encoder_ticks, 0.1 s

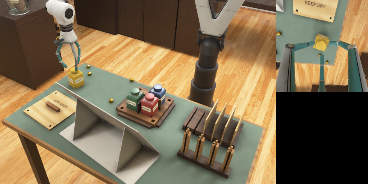R joints 63 97 -83 85 -85 70 -70, 346 -636 925, 0 0 -100, -54 -84 0, 60, tips 0 -36 200, 31 18 200, -31 18 199. Torso joints 438. Base. Camera 1285 149 1691, -71 -32 -62, -41 91 0
2766,3153,1101,3015,1081,2842,1249,60,0,-36,200,31,18,200,-31,18,199,438,0,0,2048

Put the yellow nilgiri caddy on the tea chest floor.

2760,3150,1095,3018,1079,2829,1255,60,0,-35,199,31,19,200,-31,18,200,438,0,0,2048
